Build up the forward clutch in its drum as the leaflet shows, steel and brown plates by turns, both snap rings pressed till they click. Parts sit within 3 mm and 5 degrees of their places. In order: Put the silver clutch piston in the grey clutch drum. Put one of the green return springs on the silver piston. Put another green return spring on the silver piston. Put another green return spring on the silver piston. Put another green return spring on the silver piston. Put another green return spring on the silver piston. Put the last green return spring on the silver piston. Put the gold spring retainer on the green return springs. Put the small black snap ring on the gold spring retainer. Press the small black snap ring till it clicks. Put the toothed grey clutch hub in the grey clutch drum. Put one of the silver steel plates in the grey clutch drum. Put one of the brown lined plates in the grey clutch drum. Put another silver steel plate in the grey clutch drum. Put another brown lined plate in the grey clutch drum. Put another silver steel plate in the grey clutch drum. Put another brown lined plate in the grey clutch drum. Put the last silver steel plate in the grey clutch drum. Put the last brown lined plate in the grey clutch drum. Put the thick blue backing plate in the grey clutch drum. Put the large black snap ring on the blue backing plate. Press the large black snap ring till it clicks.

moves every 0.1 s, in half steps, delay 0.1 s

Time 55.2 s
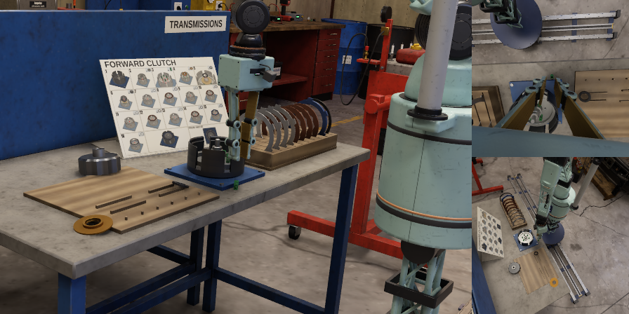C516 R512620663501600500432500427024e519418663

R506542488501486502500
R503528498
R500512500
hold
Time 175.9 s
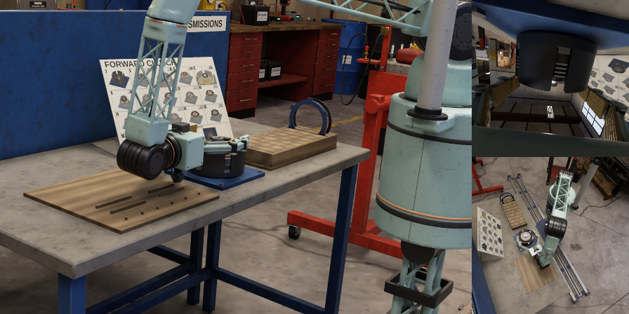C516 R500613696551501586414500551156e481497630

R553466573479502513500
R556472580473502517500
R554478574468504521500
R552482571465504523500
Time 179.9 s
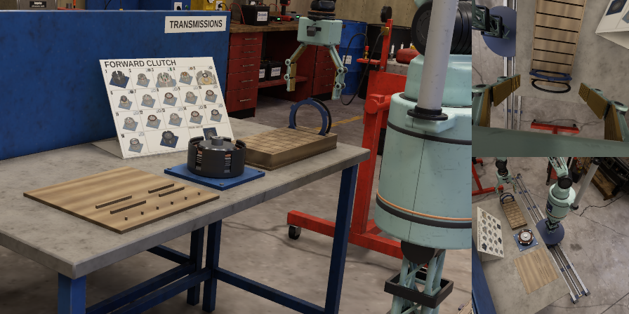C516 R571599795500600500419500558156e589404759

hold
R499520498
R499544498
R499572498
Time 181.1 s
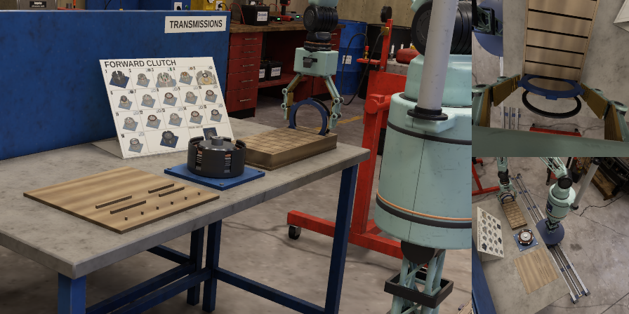C516 R570624795500600500419500558156e579423777

R500500500500500500474
hold
hold
hold
hold
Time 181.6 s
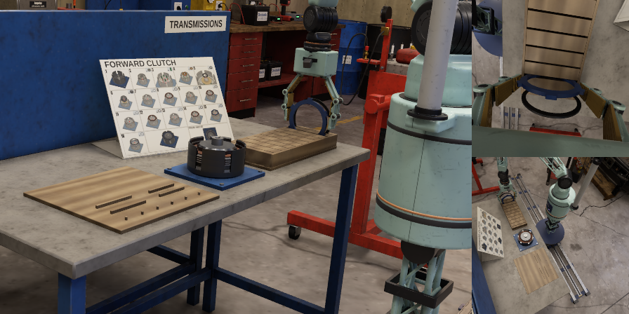C516 R570624795500600500419500558139e579423777

hold
R500496500
R500472500
R500440500
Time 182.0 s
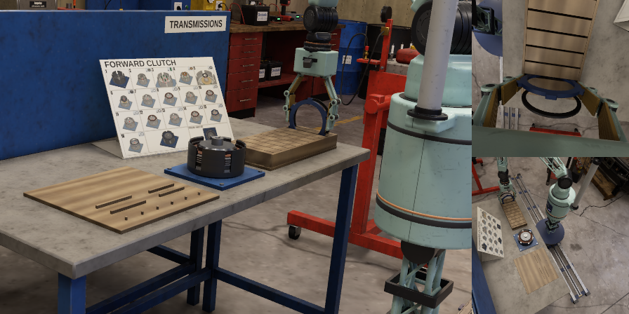C516 R570623795500600500419500558139e580421776

R499410496
R494400492
R483428477503500498500
R474466465506500495500
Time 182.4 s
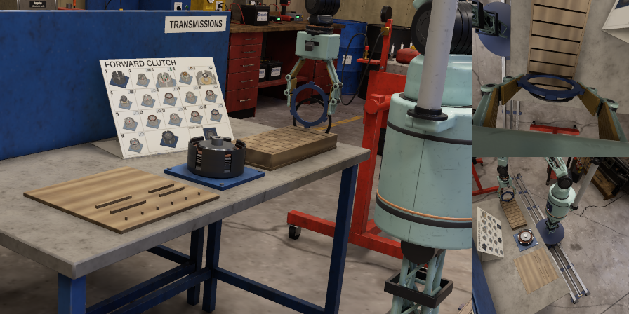C516 R570605793500600501419500558139e585407761

R465492459508500494500
R467492455505500494500
R476494463505500494500
R483500473505500494500
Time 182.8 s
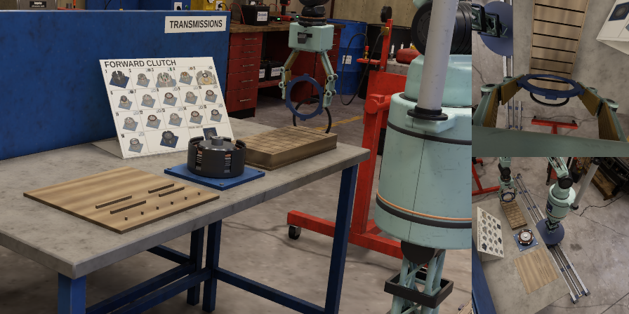C516 R563602785504600507419500558139e576404752

R488502477506500495500
R486500478506500495500
R486498478508500494500
R486498478508500494500
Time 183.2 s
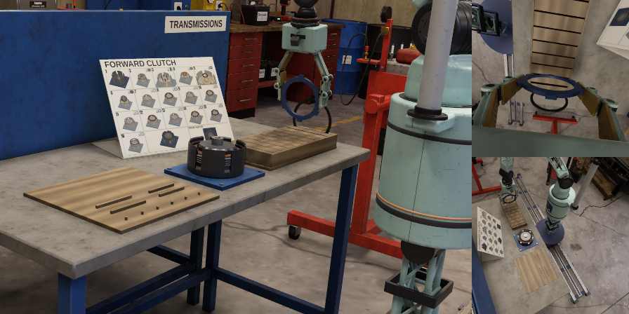C516 R560603780509599512419500558139e570404747

R485500479508500494500
R481500474508500494500
R475502466513500491500
R470500455518500487500
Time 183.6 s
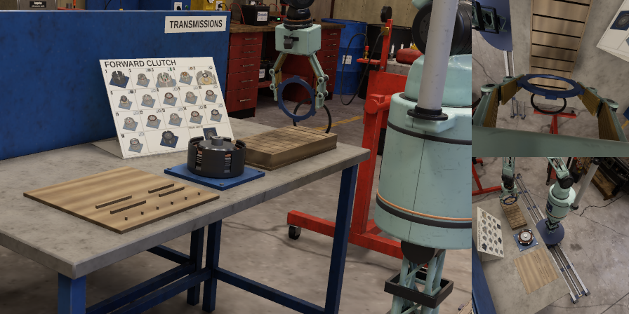C516 R556603775513597518419500558139e561405740

R466500450521500485500
R466500450521500485500
R465502452519500486500
R466502450519500486500
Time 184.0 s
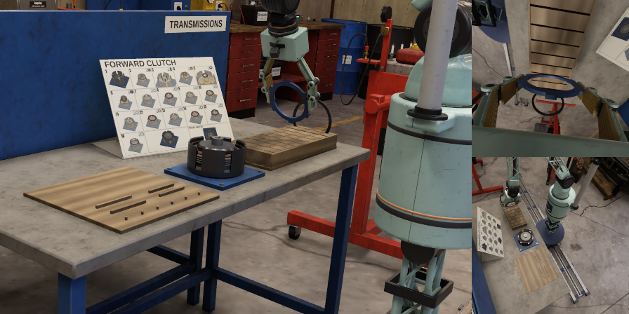C516 R549603765523591533419500558139e543410725

R465504449518500484500
R464502447520500483500
R464502447521500485500
R460504445521500485500
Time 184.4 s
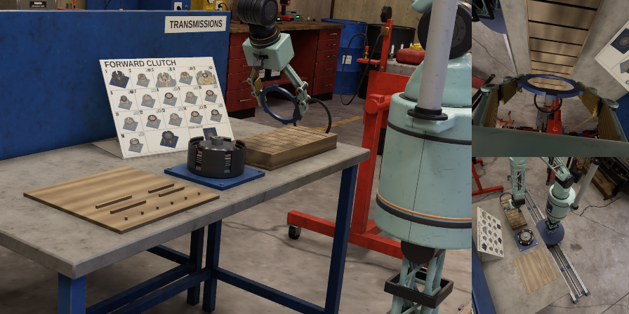C516 R542604754534582546419500559139e525418708

R459504444523500483500
R453504440524500482500
R451504434527498480500
R449504431529498479500
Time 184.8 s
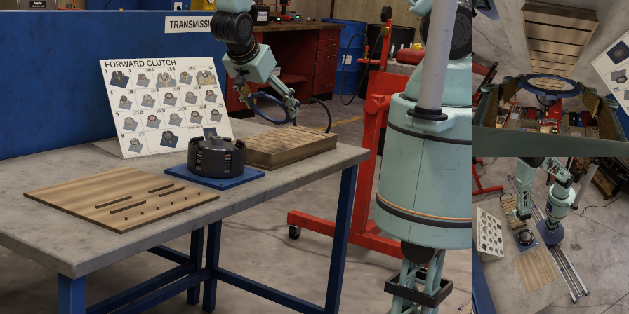C516 R532604742544568559419500559139e507432687

R447506427531498478500
R446506423531500478500
R446506423532498479500
R444508424532498479500
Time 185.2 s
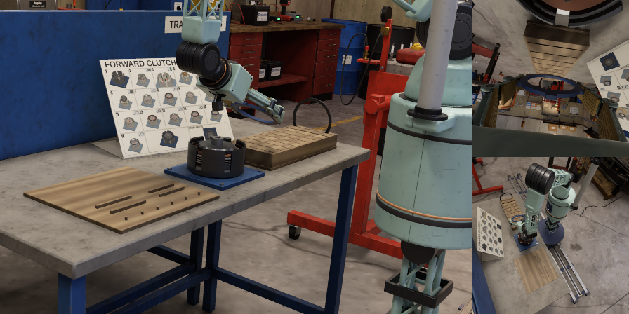C516 R521605726553545572419501559139e492454663

R446510426531498478500
R444512424532498476500
R443512423533498478500
R442516424530498480500
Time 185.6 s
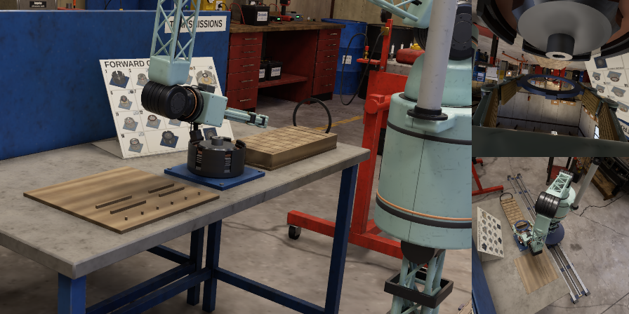C516 R509607709558518579420501559139e483480644

R444522427523498483500
R455528442515496489500
R472530466
R489526488502498499500
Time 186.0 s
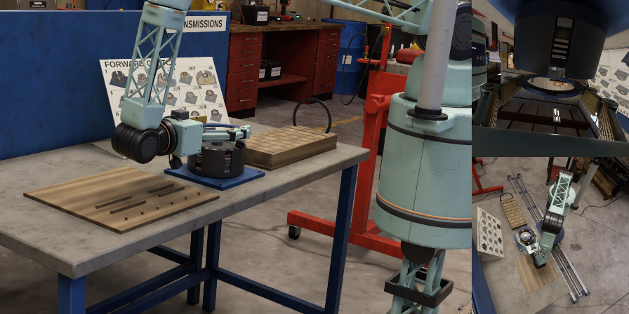C516 R498613693559500581419500559139e480499632

R497514502
R498506504
R500500503
hold
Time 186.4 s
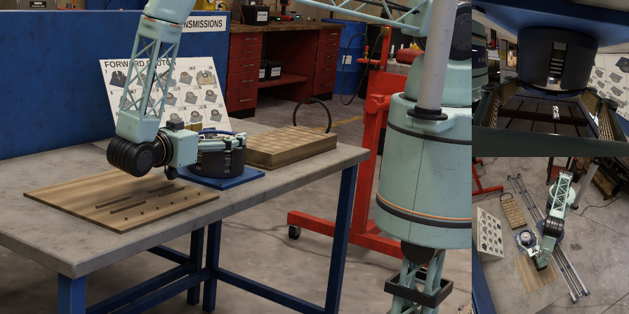C516 R498615693559500581419500559139e479501632

hold
R501506502
R500512503
R500510503
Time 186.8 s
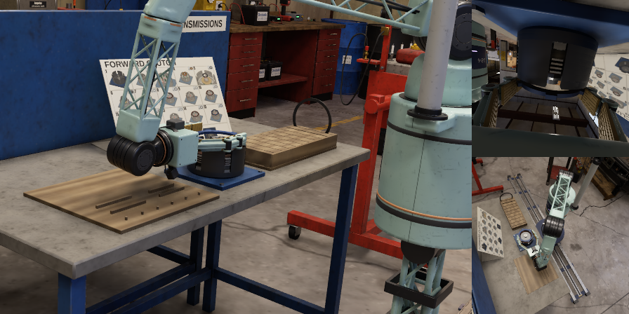C516 R498616693559501581419500559139e479502632

R500504500498500501510
R500500500498500501500
R500498500
hold
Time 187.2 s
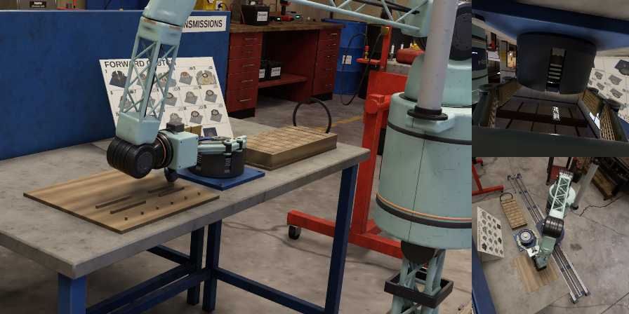C516 R498617694559501581419500559149e479503633

R502496503500500500514
R509482513498500501500
R521466529497500502500
R539462556490500507500
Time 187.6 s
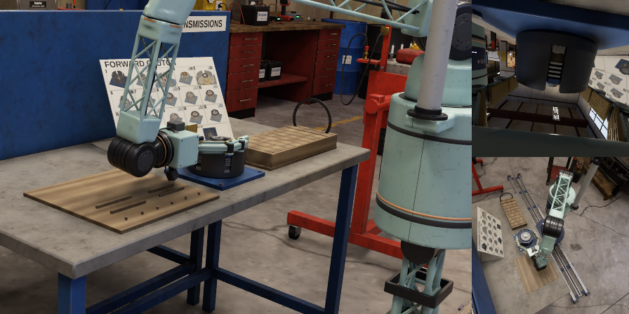C516 R500613697558502581419500558163e480497635

R552470578482500513500
R560474585474502519500
R559478581469502522500
R555480579468502524500
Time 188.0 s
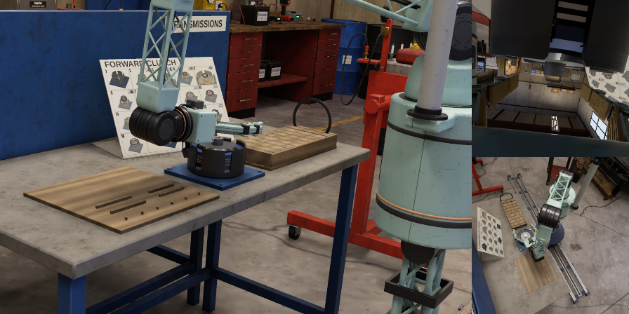C516 R510608711557518580419500558163e484474649

R556482580466502525500
R556484580465502523500
R556486580465502523500
R555486581466502525500
